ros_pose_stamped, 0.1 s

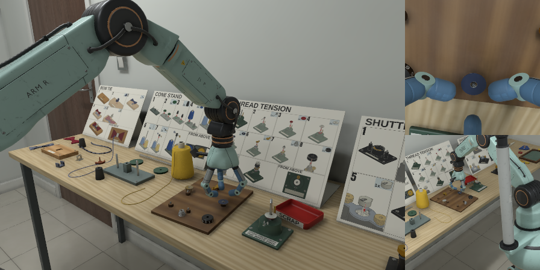R 567 1 50, 0 -1 -100, 99 -12 0, 36, tips 0 -26 133, 22 12 133, -22 13 133. Camera 20 -564 459, 62 74 -28, 76 -65 -2
pose: {position: {x: 0.5665, y: 0.0013, z: 0.0495}, orientation: {x: 0.747, y: 0.665, z: -0.004, w: 0.002}}
gripper: {position: 0.0357}
thumb: {thumb_x: 0.0000, thumb_y: -0.0262, thumb_z: 0.1327}
index: {index_x: 0.0222, index_y: 0.0125, index_z: 0.1327}
middle: {middle_x: -0.0223, middle_y: 0.0131, middle_z: 0.1328}

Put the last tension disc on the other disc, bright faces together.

pose: {position: {x: 0.5672, y: 0.0009, z: 0.0467}, orientation: {x: 0.747, y: 0.665, z: -0.004, w: 0.002}}
gripper: {position: 0.0356}
thumb: {thumb_x: 0.0000, thumb_y: -0.0269, thumb_z: 0.1327}
index: {index_x: 0.0214, index_y: 0.0118, index_z: 0.1327}
middle: {middle_x: -0.0224, middle_y: 0.0132, middle_z: 0.1327}
